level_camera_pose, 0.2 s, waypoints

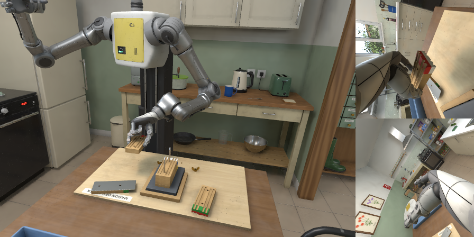R -572 -104 929, 80 3 -60, -60 18 -78, 104, tips 9 -10 133, 25 112 135, 7 113 135, -11 113 131. L -156 437 845, -13 70 -70, 98 0 -18, 34, tips 13 -17 134, 17 -85 135, 7 -49 67, -11 -47 60. Camera 1370, 1 35 94, 100 -4 0
R357474482580503440440518422104t500500500i500500500m500500500r500500500 L461609461487570430598500482034t500500500i500500500m500500500r500500500

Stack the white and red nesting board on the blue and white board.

L472605455486571430598500481019t502475495i502524495m500501501
